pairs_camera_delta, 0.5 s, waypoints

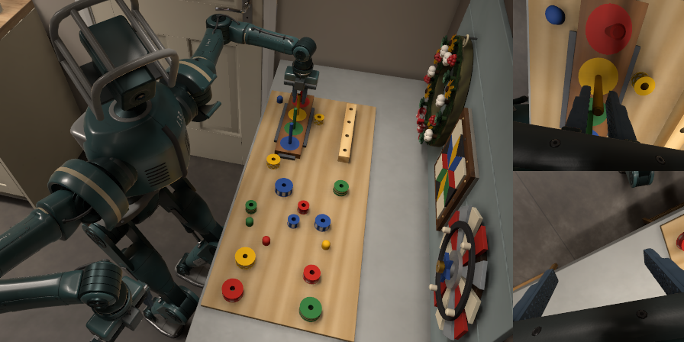R -260 320 873, 0 63 78, 47 -68 56, 110. L 151 -255 1511, -1 62 78, 97 20 -15, 21. Base. Camera 1121, 0 -63 -78

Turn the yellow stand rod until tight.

R: position x=+0 y=+0 z=+0 | L: position x=+0 y=+0 z=+0 rotation rx=+0.3 ry=-42.0 rz=-52.0
